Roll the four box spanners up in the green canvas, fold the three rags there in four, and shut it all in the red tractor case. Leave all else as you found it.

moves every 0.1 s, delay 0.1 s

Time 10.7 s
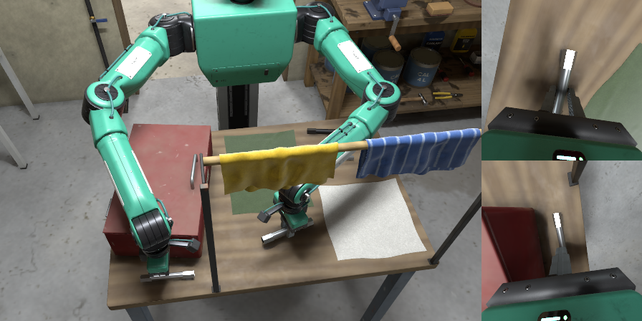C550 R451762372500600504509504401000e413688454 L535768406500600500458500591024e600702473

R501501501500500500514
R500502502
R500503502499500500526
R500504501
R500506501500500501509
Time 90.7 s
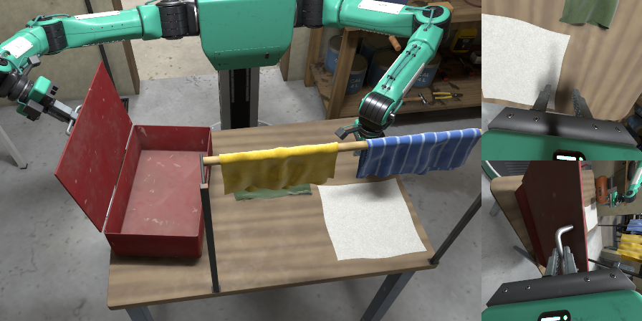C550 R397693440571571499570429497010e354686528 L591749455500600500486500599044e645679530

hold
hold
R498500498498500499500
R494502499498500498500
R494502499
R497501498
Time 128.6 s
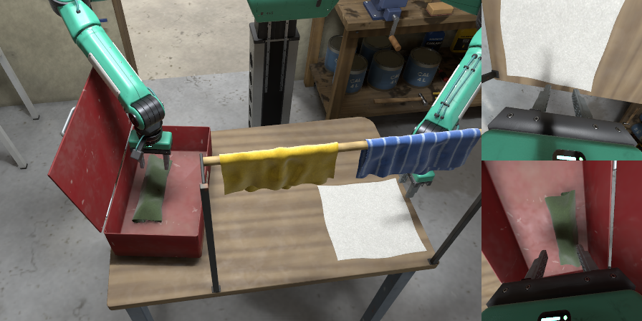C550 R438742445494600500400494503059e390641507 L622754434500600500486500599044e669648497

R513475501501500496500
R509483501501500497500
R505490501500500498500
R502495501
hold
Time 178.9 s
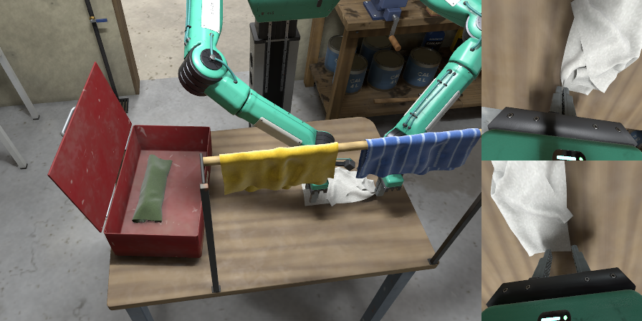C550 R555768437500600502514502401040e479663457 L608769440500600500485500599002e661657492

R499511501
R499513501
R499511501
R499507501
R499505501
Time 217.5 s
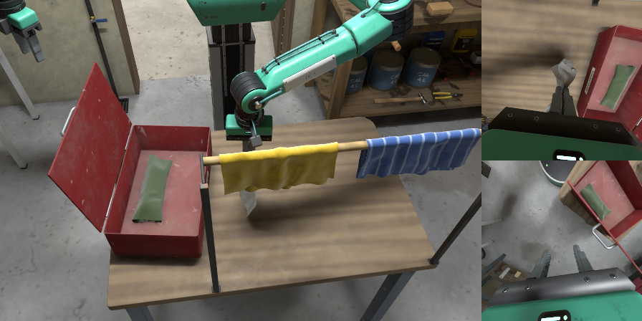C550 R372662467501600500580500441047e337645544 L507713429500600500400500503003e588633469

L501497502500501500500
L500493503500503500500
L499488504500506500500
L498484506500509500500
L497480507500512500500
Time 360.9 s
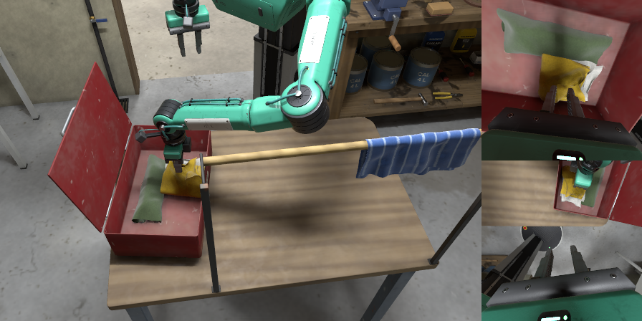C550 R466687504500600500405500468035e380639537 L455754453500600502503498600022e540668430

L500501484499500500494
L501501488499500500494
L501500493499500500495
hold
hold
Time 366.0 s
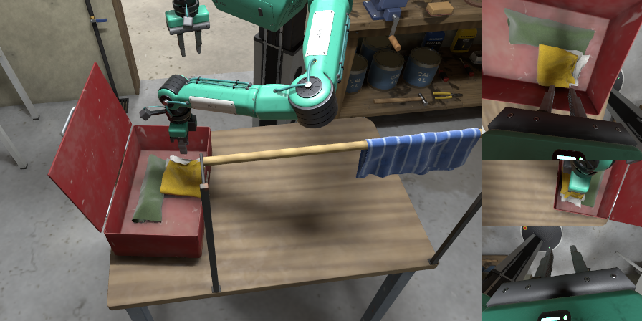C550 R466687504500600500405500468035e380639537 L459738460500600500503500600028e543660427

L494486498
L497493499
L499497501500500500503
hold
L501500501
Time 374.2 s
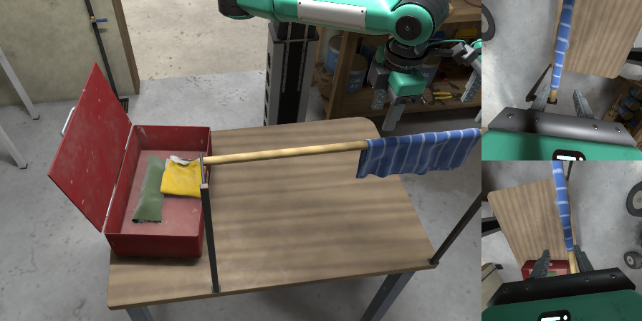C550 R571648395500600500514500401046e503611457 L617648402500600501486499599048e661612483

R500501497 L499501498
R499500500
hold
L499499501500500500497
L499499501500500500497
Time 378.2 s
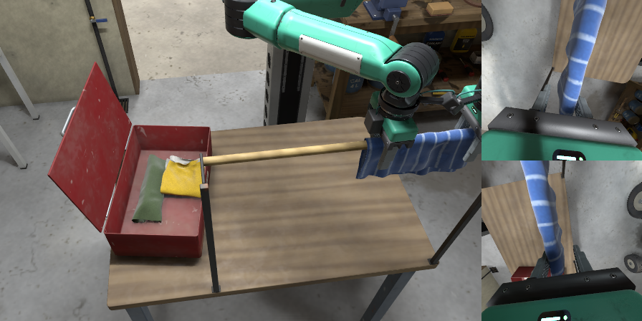C550 R571667388500600500515500401046e506621455 L618669396500600500486500599045e659622479

hold
hold
hold
hold
hold
hold
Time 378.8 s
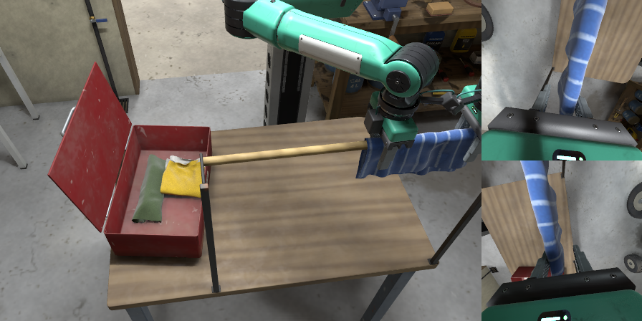C550 R571668388500600500515500401046e506621455 L618669396500600500486500599045e659622479

hold
hold
hold
R499499501
L499499500
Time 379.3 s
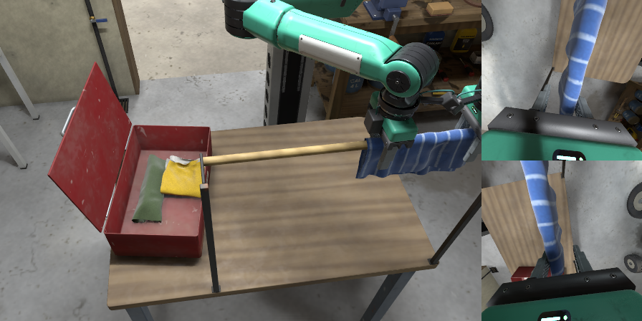C550 R571668388500600500515500401046e506621455 L618669396500600500486500599045e659622479

R499499500
L500499500
L500499499
hold
hold
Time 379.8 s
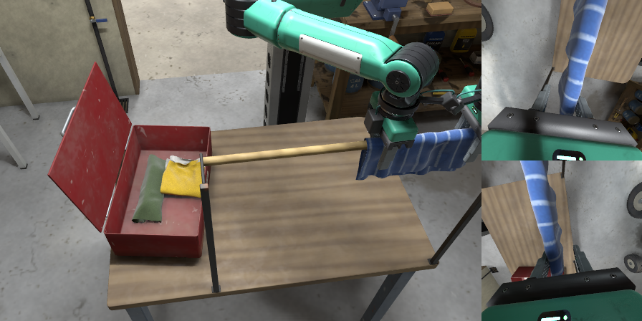C550 R571667388500600500515500401046e506621455 L618669396500600500486500599046e659623479

hold
hold
hold
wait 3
R500499500 L500498500
R500498500 L500497500
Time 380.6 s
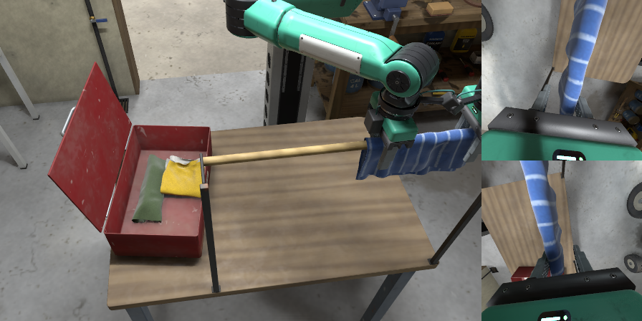C550 R571667388500600500515500401046e507621455 L618669396500600500486500599046e658623479

R499496500 L500495499
R499495500 L499494500
R499495500 L499493500
R499496500 L500494500
R499495499 L500494500
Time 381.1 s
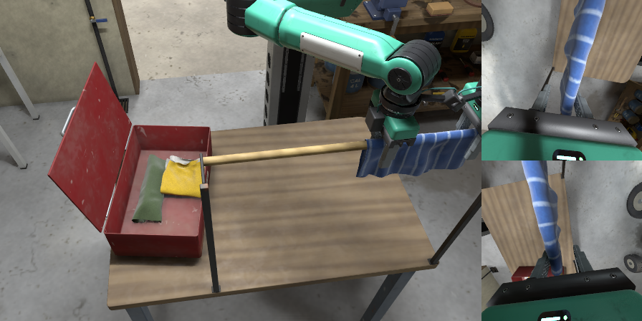C550 R572666388500600500515500401046e507621456 L618667396500600500486500599046e658622479

R498495499 L500494500
R498495500 L500494500
R498495499 L500494500
R499495499 L500494500
R499494500 L500494500
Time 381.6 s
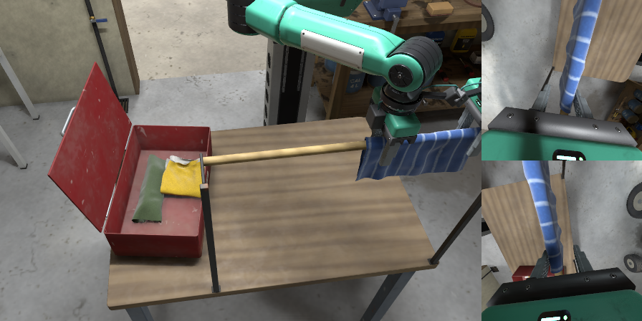C550 R571664388500600500515500401047e508620456 L618664396500600500486500599045e658621479

L499495500
R499496499 L499496500
hold
hold
hold
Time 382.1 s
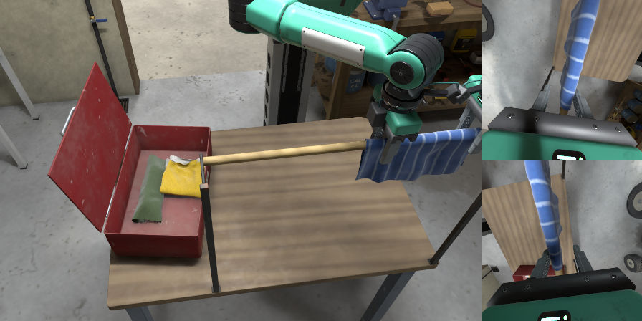C550 R571663388500600500515500401046e508619456 L618663396500600500486500599045e657620479

hold
hold
hold
hold
hold
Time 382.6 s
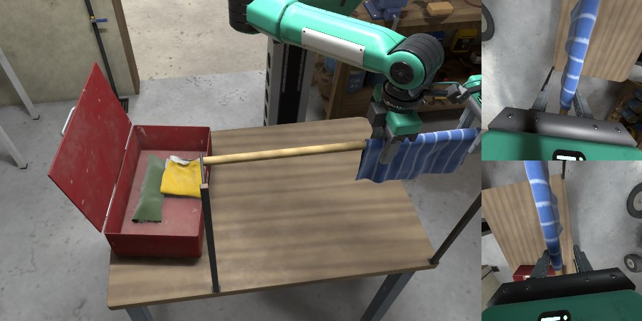C550 R571663388500600500515500401046e508619456 L618663396500600500486500599045e657620479

hold
hold
R498498502500500500497 L499499502499500500497
R498498504 L499499504
R498499506 L499499505500500500497
R498499507499500500497 L499499507
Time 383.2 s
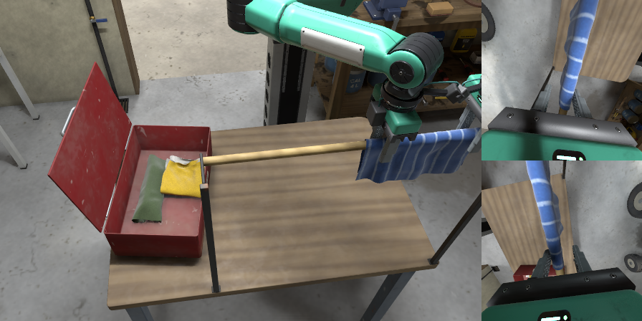C550 R571663389500600500515500401043e507619456 L618663396500600500486500599040e658620480

R498498508 L498499507500500500497
R498498508500500500497 L498498507
L498498506500500500497
R499499504500500500497
L500500502500500500497
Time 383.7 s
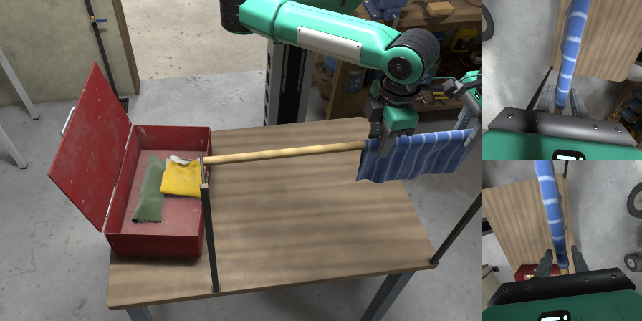C550 R571663391500600500515500401034e504619456 L617663399500600500486500599034e661620481

R499499502500500500497
L499499502500500500497
R499499502500500500497
L499498502500500500497
R499499502500500500497
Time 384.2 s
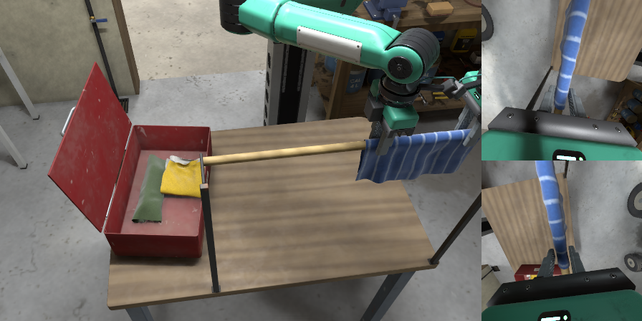C550 R571663392500600500515500401028e503619456 L617663399500600500486500599025e661620481

L499499502499500500497
R499499502500500500497 Le497498499
L500499502500500500497
R499499502500500500497
L499500502500500500497
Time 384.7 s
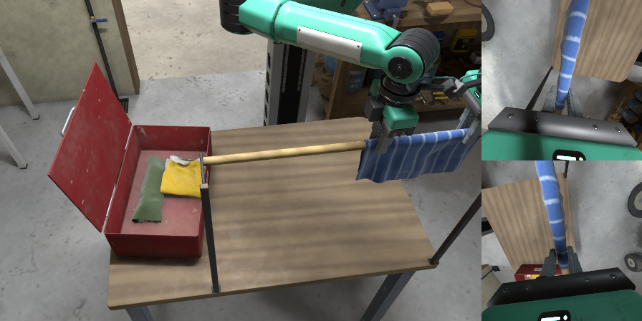C550 R571663392500600500515500401022e503619456 L617663399500600500486500599020e661619481

R499499502500500500497
hold
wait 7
R499498502 L499499501
R499497502 L499498501
R499496502 L500497502
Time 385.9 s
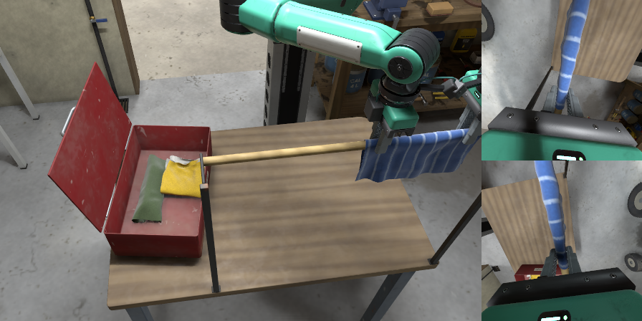C550 R571663392500600500514500401020e503619456 L617663399500600500486500599020e661619481

R499495502 L500496502
R499494502 L499495501
R499494502 L499494501
R499495502 L499494501
R499495502 L500494502
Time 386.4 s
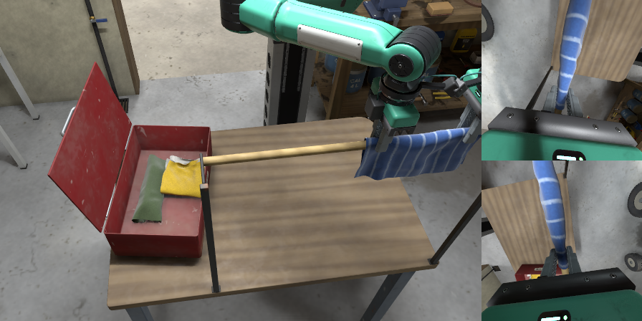C550 R571661392500600500514500401020e504618456 L617662399500600500486500599020e661618481

R499495502 L500494502
R499495502 L499494502
R499495502 L499495501
R499496502 L499495501
R499498502500500500497 L499497501500500500497
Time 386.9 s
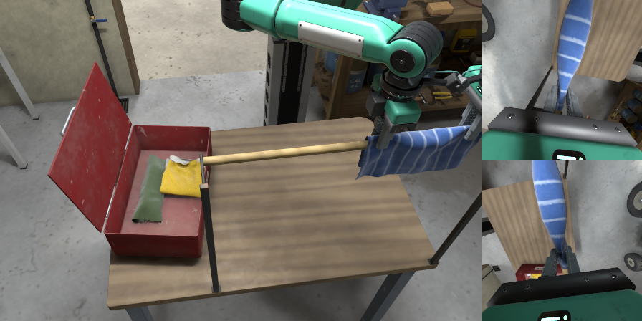C550 R571659392500600500514500401017e504617456 L617660399500600500486500599018e661618481

R499498502 L499497501
R499497502500500500497 L500497502
R499497502 L500497502500500500497
R499497502500500500497 L499496502
R499496502 L499496501500500500497
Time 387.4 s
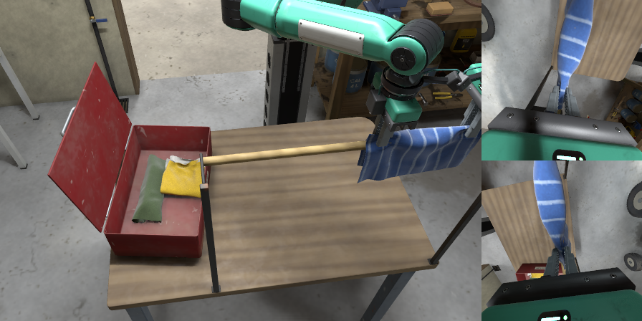C550 R571658392500600500514500401009e504617456 L618658399499600500486500599012e661617481

R499497502500500500497 L499496501
R499497501 L499496502
R499497501
R499496502 L499497502
hold
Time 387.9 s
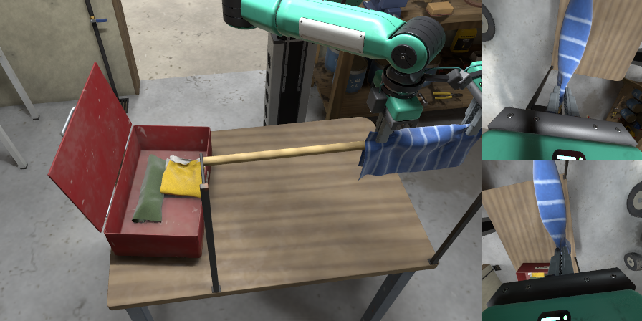C550 R571657391500600500514500401002e505616456 L617657399499600500486500599010e660617481

hold
hold
hold
hold
hold
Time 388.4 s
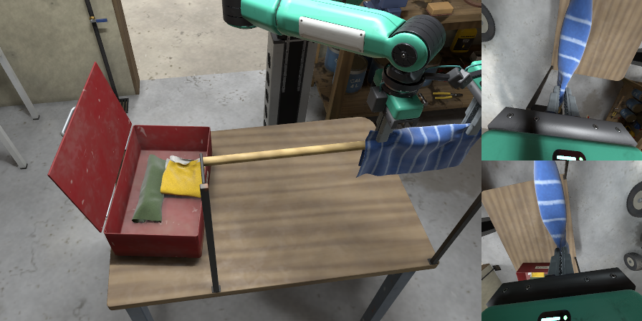C550 R571657392500600500514500401002e505616456 L617657399499600500486500599010e660616481

hold
hold
hold
hold
hold
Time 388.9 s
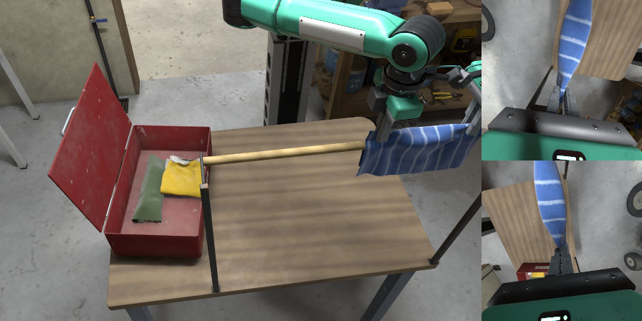C550 R571657392500600500514500401002e505616456 L617657399499600500486500599010e660616481

hold
hold
hold
hold
hold
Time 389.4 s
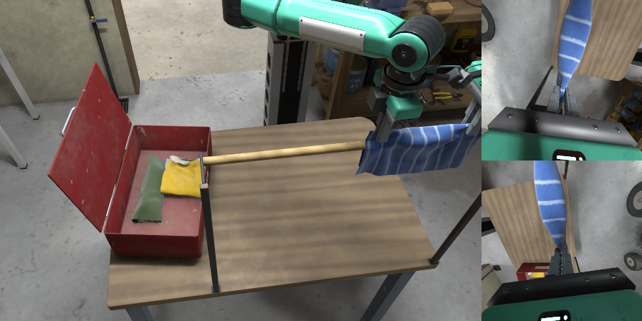C550 R571657392500600500514500401002e505616456 L617657399499600500486500599010e660616481

hold
R499499502500500500497 L500498502500500500496
R499498502
L499497502500500500497
R499497502 L499497501
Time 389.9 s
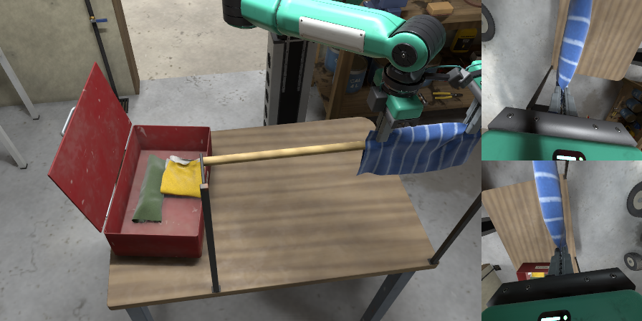C550 R571657392499600500514500401002e505616456 L618657399499600500486500599004e660616481

R499497502 L499497501
R499496502 L499496502
R499494503 L499494502500500500497
R499491503 L499491502
R499487503 L499487502
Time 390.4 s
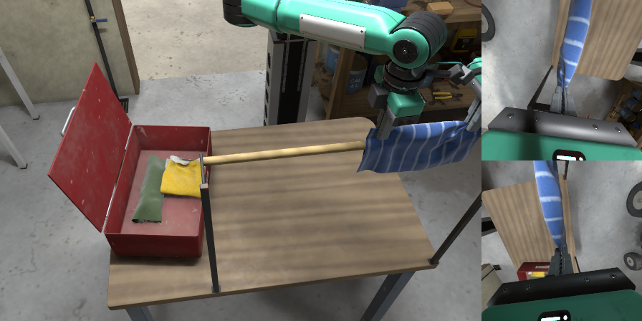C550 R571655392500600500514500401002e505615457 L618655399499600500486499599003e659616481

R499483503 L500482503
R499478504 L500478504
R498474504 L500474504
R497472505 L499472505e489485500
R497473507 L499473507
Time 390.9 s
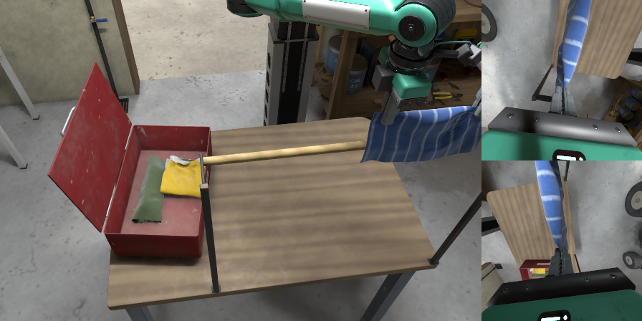C550 R570644393500600500514500401002e507610458 L618644399499600500486499599003e658611481

R496475511 L498475511
R495478515 L496478515
R493481520 L495481520
R492486524 L494485524e509492507
R490490527e475488504 L492489527e511487511
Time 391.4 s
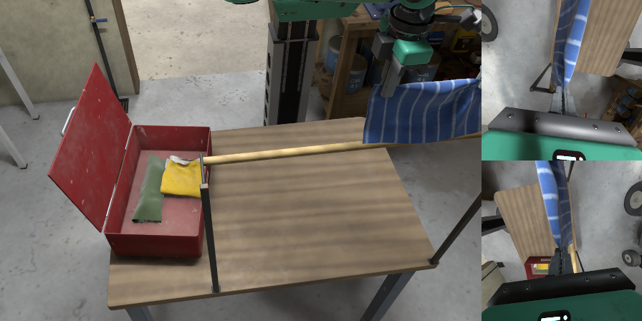C550 R568633399500600500514500401002e503604460 L616633406499600500486500599003e659605484

R489494530500500500500e473486505 L490493530500500500500e513488511
R487498532 L488498532e514495509
R487502533 L488503532e514501507
R487505532e472494506 L488506531e513503506
R487508532e473491508 L487507531e511503506
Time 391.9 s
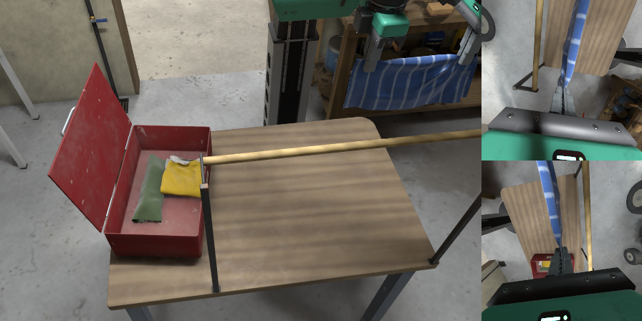C550 R563631415500600499514499401002e487599462 L611632422500600500486500599002e668600490

R486509532 L487508532
R486510532 L487510533
R487513531 L487512531
R488515530 L488514529
R488514527 L489514526e506503503
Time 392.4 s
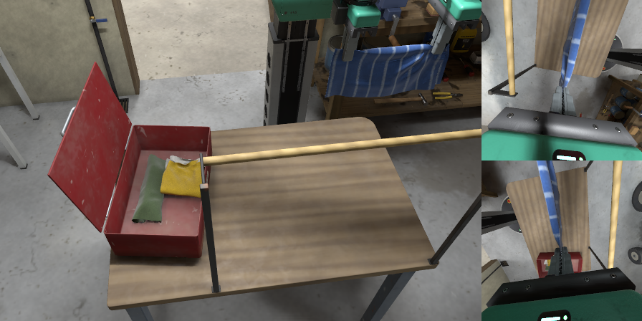C550 R556637431500600499514500401002e472598465 L604637438500600500486500599002e675602494

R490512524 L490513524
R492509519 L492509520
R494506514 L494506515
R497503509 L497503508
R499501505 L499502504
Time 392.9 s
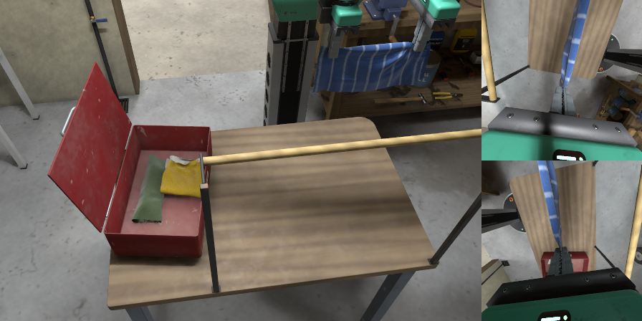C550 R551643441500600500514500401002e464600467 L600643448500600500486500599002e678603496

hold
hold
hold
hold
hold
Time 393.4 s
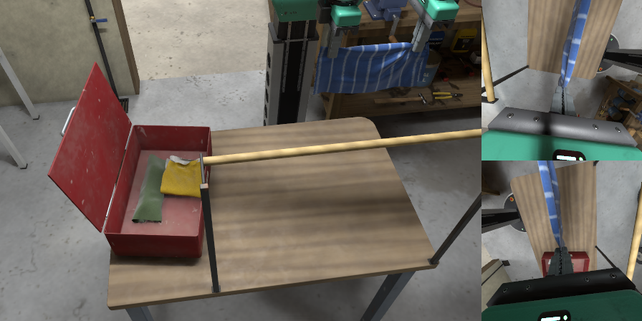C550 R551643441500600500514500401002e463600467 L600643448499600500486500599002e678604496

hold
hold
hold
hold
hold
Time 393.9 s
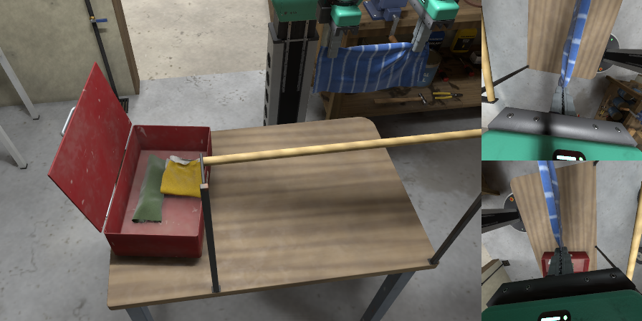C550 R551643441500600500514500401002e463600467 L600643448499600500486500599002e678604496

hold
hold
hold
hold
B501499495
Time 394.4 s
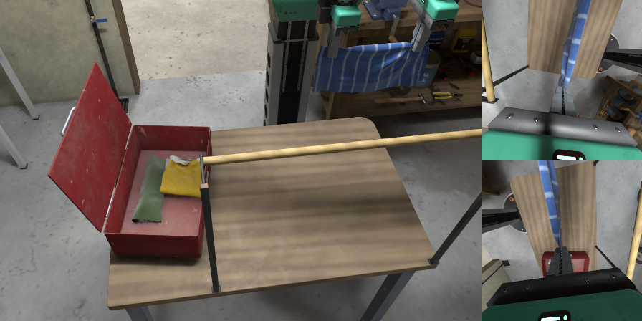C550 R551643441500600500514500401002e463600467 L600643448499600500486500599002e678604496

B502496485
B503492473
B505488462
B507485451
B508483442
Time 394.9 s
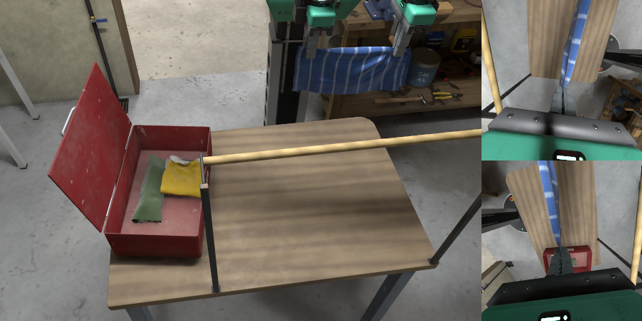C550 R536643440499600500505500400002e452600472 L585643443499600500495500600002e669604485

B508481434
B508478428
B509477423
R498499503 B509476420
B509476420
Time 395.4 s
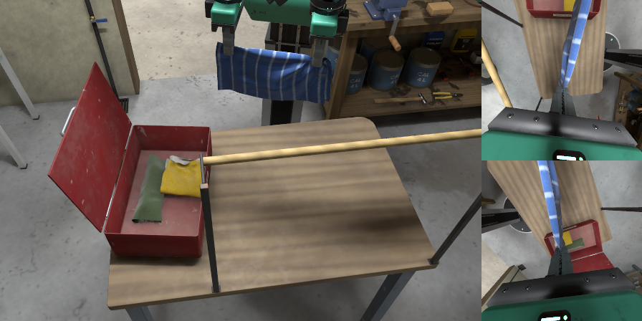C550 R490643445500600500480500402002e419600496 L538643435499600501521500598002e632603456

B510476421
B510478424
B509479428
B507481437
B506483445
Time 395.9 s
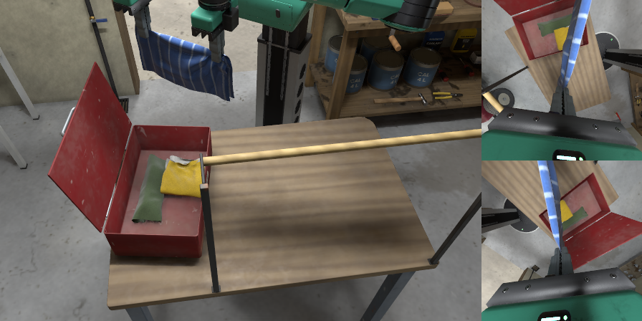C550 R443643463500600500453500412002e389600533 L486643440500600501547499588002e582603434

B506486454
B505490464
B503493476
B501496488
hold
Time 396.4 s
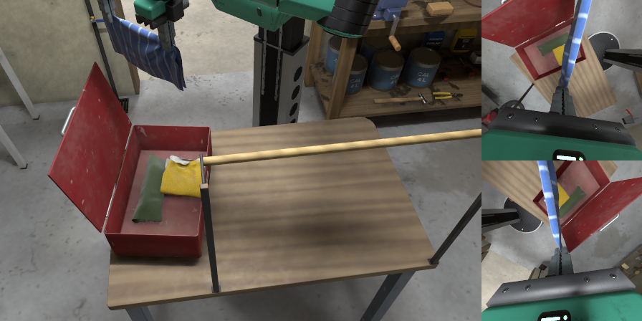C550 R422643477500600500442500419002e377600556 L462643448500600500559500581002e553603428

hold
hold
L500499501
hold
hold
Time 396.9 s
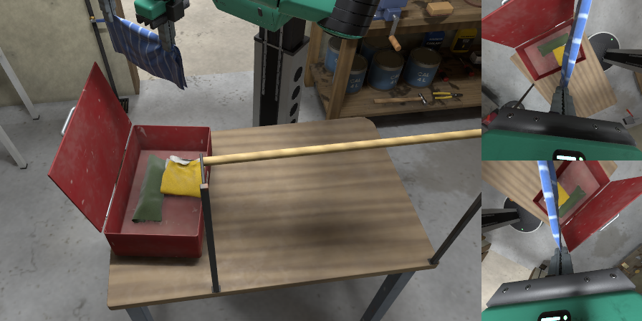C550 R423643477500600500442500419002e377600557 L462643448500600501559500581002e552603428

hold
hold
hold
hold
hold
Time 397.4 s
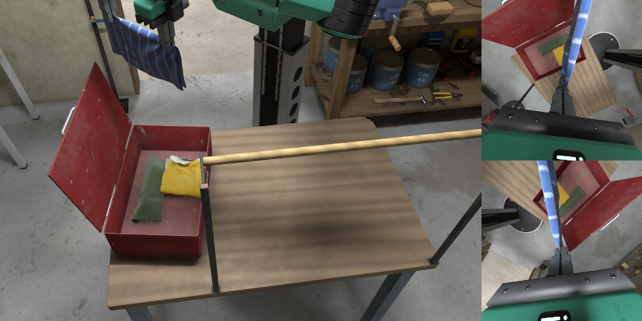C550 R423643477500600500442500419002e377600557 L462643448500600501559500581002e552603428

hold
hold
hold
hold
hold
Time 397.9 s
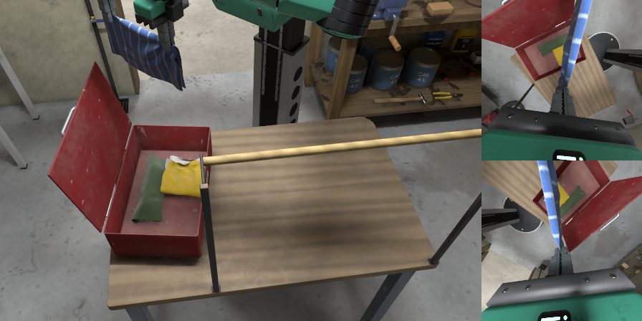C550 R423643477500600500442500419002e377600557 L462643448500600501559500581002e552603428

hold
hold
R504502501500502500500 L502502498500502500500
R508506500500504500500 L503506495500504500500
R514511499500508500500 L505511490500508500500
R519516498500511500500 L506516485500511500500
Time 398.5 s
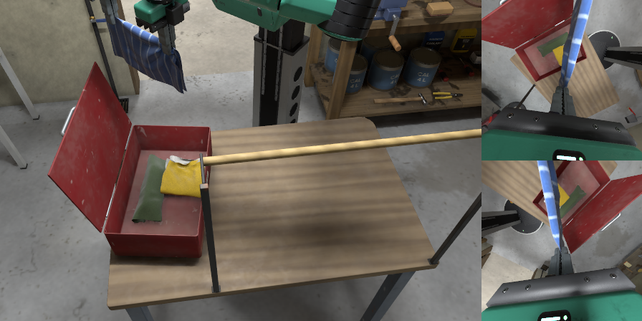C550 R425645477500600500438500421002e377601556 L463645447500600501562500579002e552605428

R524521497500514500500 L507521479499514500500
R526524496499516500500 L508524477499516500500
R527526495499517500500 L506525477499517500500
R525526495499517500500 L503526478500517500500e504516496
R522528495500517500500 L499528480500516500500
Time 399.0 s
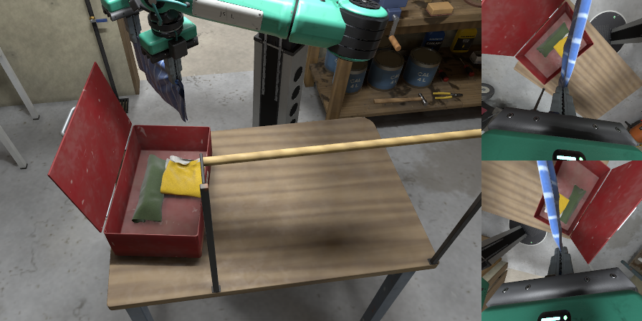C550 R438657474500600500419500441002e380602549 L466657435500600500581500558002e557613425

R520529495500517500500 L496529480499516500500
R520530494500517500500e510506481 L495531481499517500500
R520532493499516500500 L494531482500517500500
R521535492499516500500 L495534482500517500500
R521538491499517499500 L495537483499517500500
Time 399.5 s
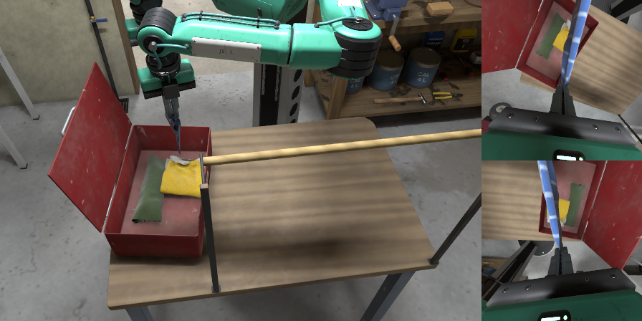C550 R449674470499600500405499469002e386605539 L463674424500600501595499531002e556622423

R521539490500516499500 L495539484499516500500e494517499
R520542490500515500500 L496542485499514501500
R519543491499512500500 L500543486499511501500
R518544491499509500500 L503544488500509500500
R517545491500506500500 L506545489499507500500
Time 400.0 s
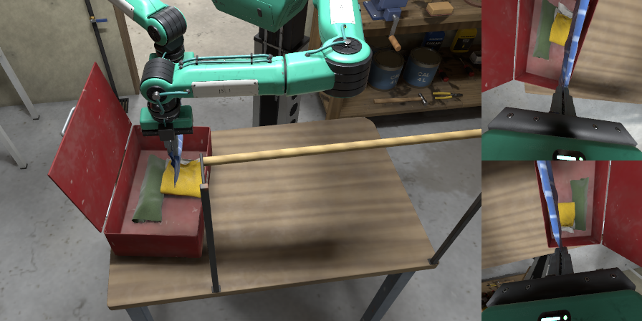C550 R459697464500600500400500495002e393616526 L462697416500600500600500506002e555633422

R516546492500505500500 L507546490499505500500e500521500
R515546494500504500500e516527482 L509547492499503500500e502520501
R514543496 L510546494499502500500e501520501
R513539498499501500500 L511544496
R511536501 L511542499499501501500
